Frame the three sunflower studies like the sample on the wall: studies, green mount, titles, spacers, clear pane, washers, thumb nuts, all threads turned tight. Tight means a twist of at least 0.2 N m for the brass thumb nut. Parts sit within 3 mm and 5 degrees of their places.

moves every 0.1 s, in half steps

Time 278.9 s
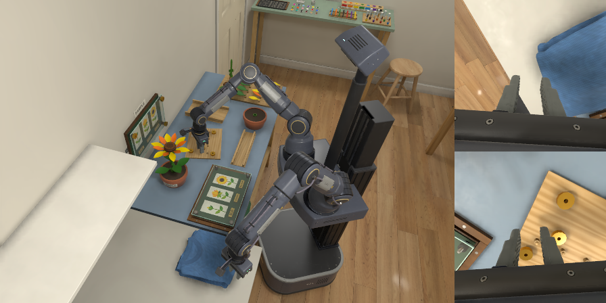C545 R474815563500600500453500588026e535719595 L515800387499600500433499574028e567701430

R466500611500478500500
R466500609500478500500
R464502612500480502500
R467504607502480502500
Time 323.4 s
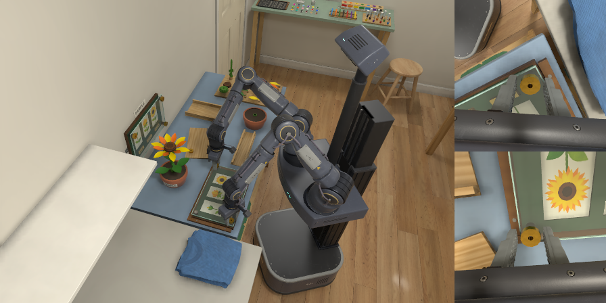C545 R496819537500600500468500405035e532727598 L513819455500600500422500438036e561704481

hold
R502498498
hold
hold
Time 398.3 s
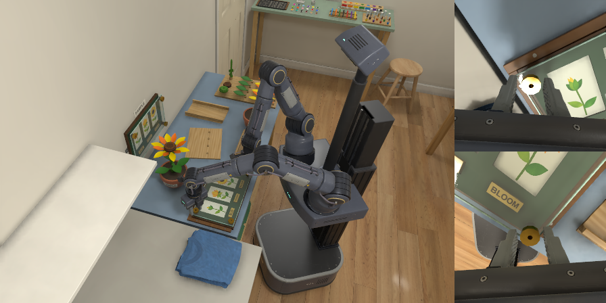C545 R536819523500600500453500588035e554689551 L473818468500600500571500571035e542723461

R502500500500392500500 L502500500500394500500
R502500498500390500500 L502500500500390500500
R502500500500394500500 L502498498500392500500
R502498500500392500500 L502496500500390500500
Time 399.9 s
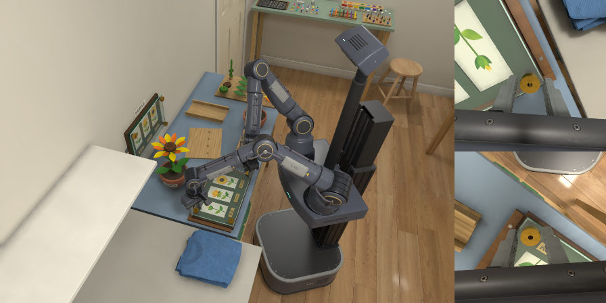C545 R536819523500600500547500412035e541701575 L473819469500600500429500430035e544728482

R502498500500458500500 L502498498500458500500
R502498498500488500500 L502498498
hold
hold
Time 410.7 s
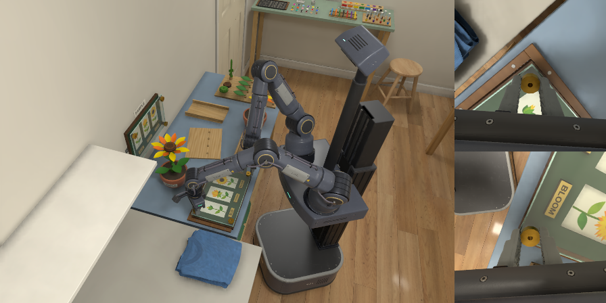C545 R536819523500600500400500492024e548694562 L473819468500600500464500593024e543724470

R502498500500608498500 L498498498500610500500
R502498500500606498500 L498498500500608500500
R502498500500608500500 L498498500500606502500
R502498500500608500500 L498498500500606502500
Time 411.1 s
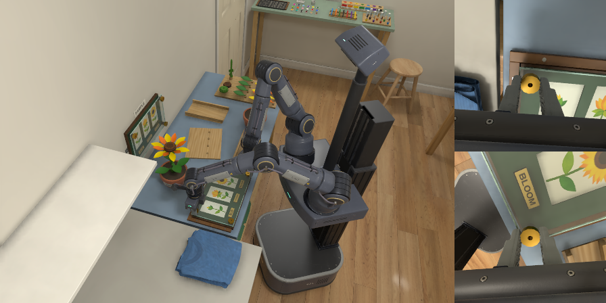C545 R536819523500600500424500565024e551691556 L473819468500600500540500592024e542724464

R502496500500610500500 L498498500500610502500
R502496500500606500500 L498498500500608500500
R502496500500608500500 L500498500500608500500
R502496500500610500500e513494473 L500496500502610500500e498504480
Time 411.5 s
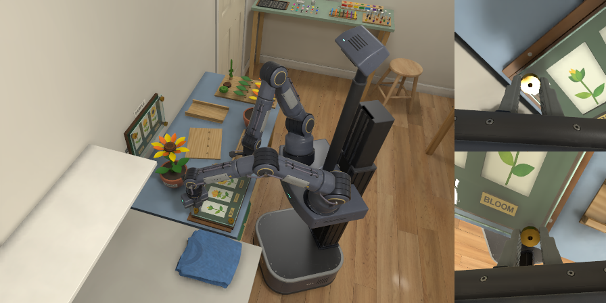C545 R536819523500600500492500600024e555689549 L473819468500600499593500537024e542724459

R502496500500608500500 L500496502502608500500
R502496500500608500500 L500496502500610500500
R502496498500606500500 L500496502500608500500
R502496498500608500500 L500496500502610500500
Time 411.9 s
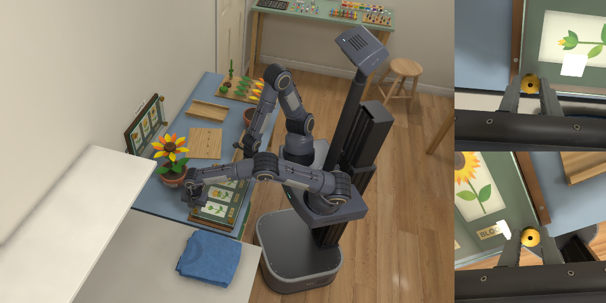C545 R536819523500600500565500576024e559688542 L473819468500600499592500460024e542725454

R502496500500610500500 L502496500502610500500
R502496500500608500500 L502496500500608500500
R502496500500610500500 L502496502500610500500
R502496500500600500500 L502496500500602500500
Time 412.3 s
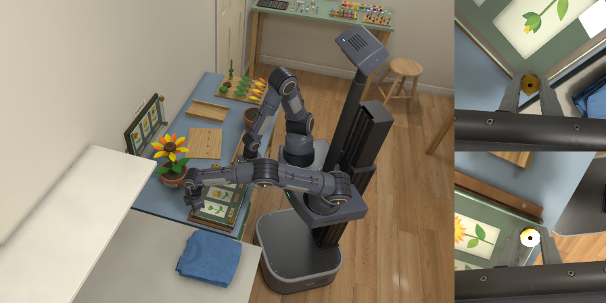C545 R536819523500600500600500509024e563688535 L473819468500600500537500407024e541727449

R502496500500564500500 L502496500500564500500
L502496500500526500500
hold
hold
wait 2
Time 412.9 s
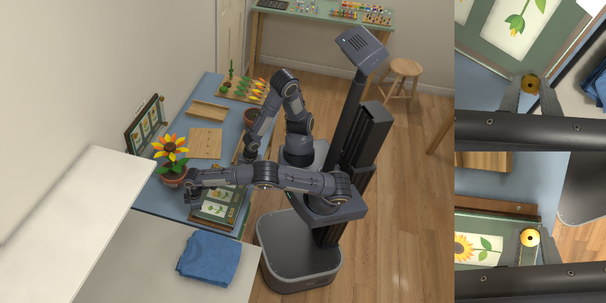C545 R536819523500600500599500489024e564688532 L473819468500600500518500402024e541727448

R502494500
L502494502
hold
R502494502
hold
L502494500
hold
R502496500500500502511 L502494500500500502511
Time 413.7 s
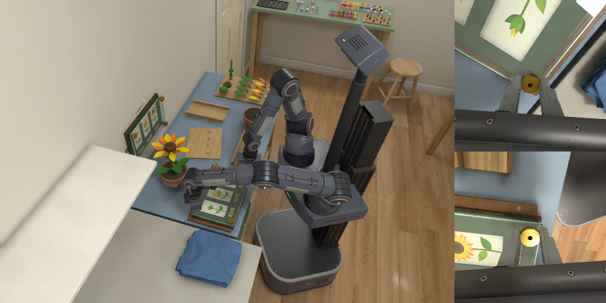C545 R536819523500600500599500490024e565688532 L473819468500600500518500402024e541728448

hold
hold
hold
hold
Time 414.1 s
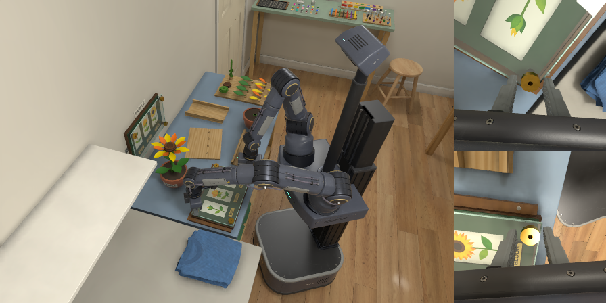C545 R536819523500600500599500490035e565688532 L473818468499600500518500402035e542727448

R502498500
R502500500500478500500 L502500498500478500500
R502500500500436500500 L502500500500436500500
R502498500500402500500 L502498500500402500500
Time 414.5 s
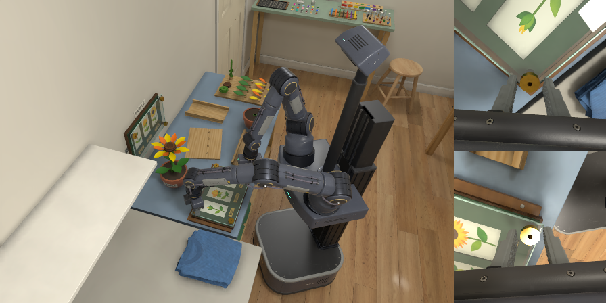C545 R536819523500600500598500519035e564688534 L473819468500600500546500411035e541727449

R502498500500392500500 L502498502500392500500
R502498500500392500500 L502498500500392500500
R502498500500390500500 L502498500500390500500
R502498500500392500500 L502498500500390500500
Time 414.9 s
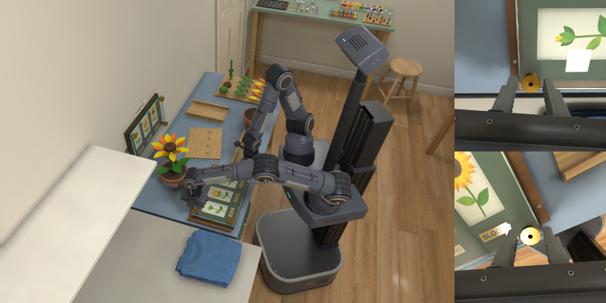C545 R536819523500600500564500577035e560688541 L473819468500600500592500460035e542725453

R502500500500392500500 L502498500500390502500e502494529
R502500500500390500500 L502498500500390502500
R502498500500392500500 L502498500500392500500
R502498500500394500500 L504498500502392500500
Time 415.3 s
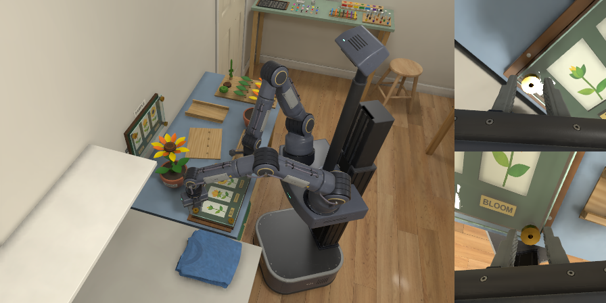C545 R536819523500600500480500598035e556689549 L473819468500600500589500546035e542724459

R502500500500392500500 L502498500500392500500
R502500500500392500500 L502498500500392500500
R502498500500392500500 L502500500500390500500
R502498500500394500500 L504498500500392500500
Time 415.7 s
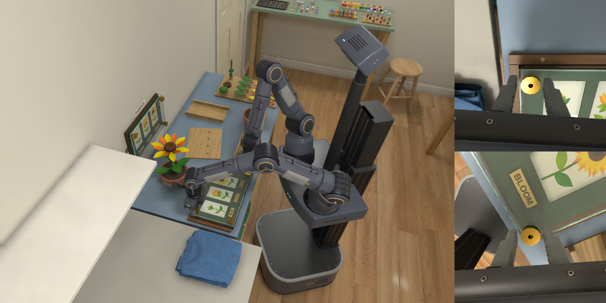C545 R536819523500600500417500556035e552691556 L473819468500600500530500595035e543724463

R502498500500392500500 L502498500500390500500e500504530
R502498500500390502500e478516534 L502498500500390500500
R502500500500390502500 L502498500500392502500
R502500500500392500500 L502498500500394502500
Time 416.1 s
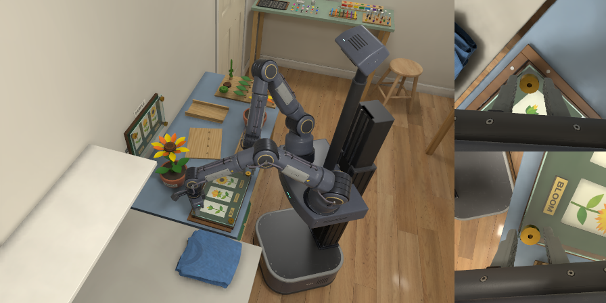C545 R536819524500600500402500480035e548693563 L473818469500600500454500589035e543724469

R502498498500392500500 L502498498500390500500
R502498498500392500500 L502500498502392500500
R502500498500390500500 L502498498500390500500
R502500500500392500500 L502498500500392500500
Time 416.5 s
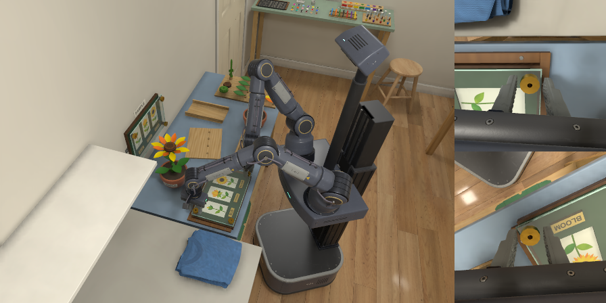C545 R536819523500600500445500417035e545697568 L473818468500600500404500530035e543725474

R502500500500390500500 L502498502500390500500
R502498500500416502500 L502498498500416502500e501510522
R502498500500458502500 L502498498500458502500
R502498498 L504500500500488500500
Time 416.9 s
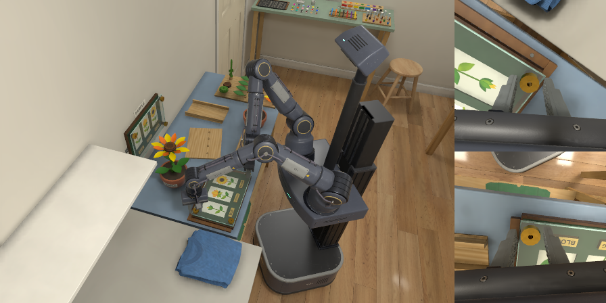C545 R536819524500600500489500401035e543699572 L473818468500600500402500482035e544726478

hold
hold
hold
R502500500
R502502500 L502500498
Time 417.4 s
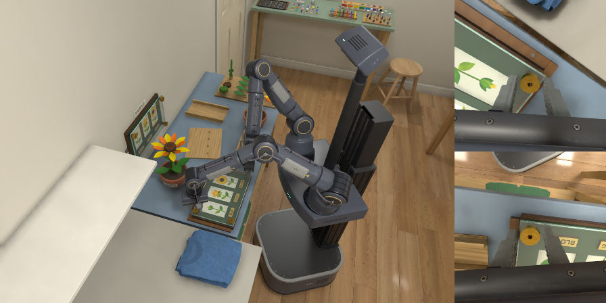C545 R536819523500600500489500401035e543699572 L473819469500600500402500482035e544727479

hold
R502500498
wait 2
R502498500500500500465 L502498498500500500465
hold
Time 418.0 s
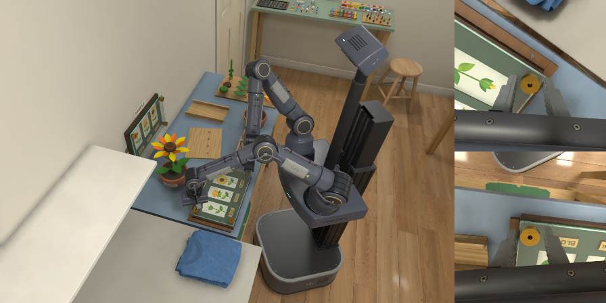C545 R536819523500600500489500401035e542699572 L473819468500600500402500482035e543727478

hold
R502500498
L500498500
hold
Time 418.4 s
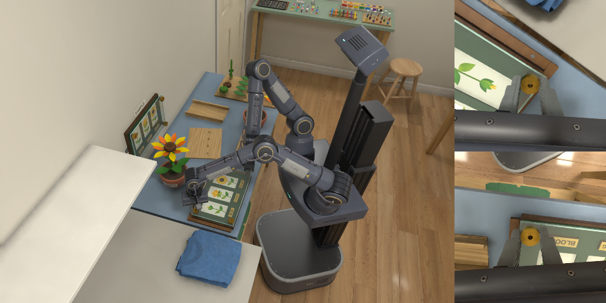C545 R536819523500600500489500401024e542699572 L473819468500600500402500482024e543727478

R502500498500508500500 L500498500500508502500
R502500498500546500500 L500498500500544502500
R502500498500588500500 L500498500500584500500
R502500498500612500500 L500498500500604500500
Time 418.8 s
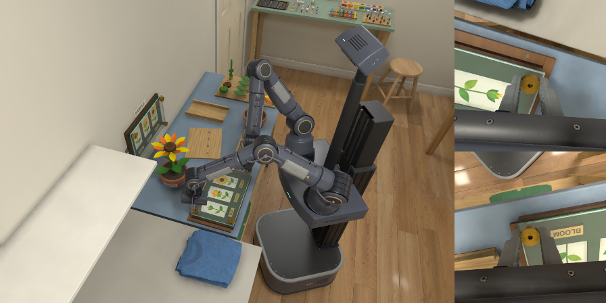C545 R536819523500600500450500413024e544698570 L473819468500600499402500521024e543726476

R502500498500616500500 L500498500502608500500
R502500498500616500500 L500498500502610500500
R502500498500614500500 L500498500500610500500
R502500500500614500500 L500498500500608500500
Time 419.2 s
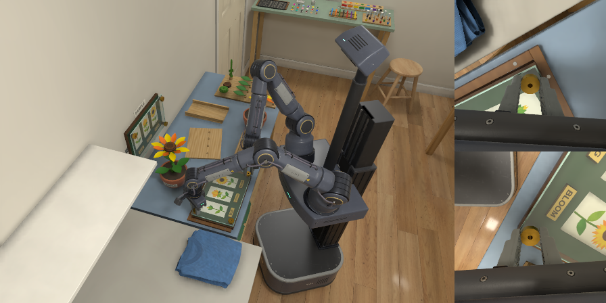C545 R536819523500600500402500478024e547694564 L473819468500600500445500584024e543724471

R502500500500614500500 L500498500500608500500e498498480
R502500500500618500500 L500498498500610500500
R502500500500616500500 L500498498500608500500
R502500500500618500500 L500498498500610500500
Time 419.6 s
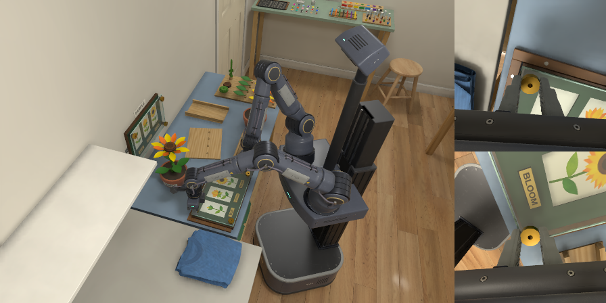C545 R536819523500600500419500559024e550691557 L473819468500600500520500598024e543724466

R502498500500614500500 L500498498500608500500
R502498500500614500500 L500498498500608500500
R502498498500616500500 L500498498500610500500
R502498498500616500500 L500498498500610500500
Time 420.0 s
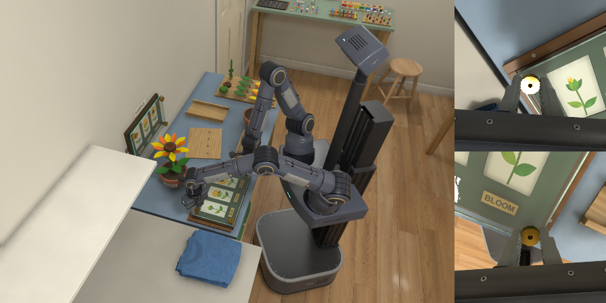C545 R536819523500600500490500599024e555689550 L473819469500600500584500555024e542724460

R502498498500614500500 L500498498500608500500
R502498500500612500500 L500498498500606500500
R502498500500608500500 L500498498500604500500
R500498500500570500500 L500498498500568500500
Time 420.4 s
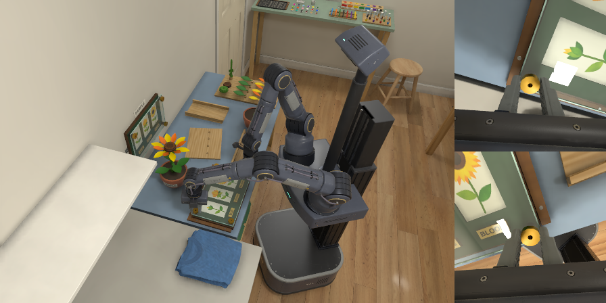C545 R536819523500600500561500579025e559688542 L473819468500600500599500486026e542725455

hold
R500498500500506502500 L500496500500506502500
hold
hold
